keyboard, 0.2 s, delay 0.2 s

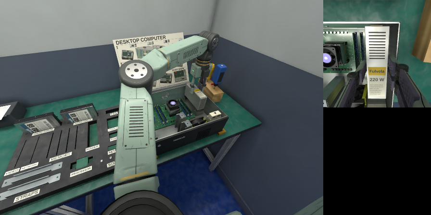R 189 413 570, -1 100 0, 93 0 36, 40. Base. Camera 512, 0 69 72, 100 0 0

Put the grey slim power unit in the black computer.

> d1 f6 s1 x15
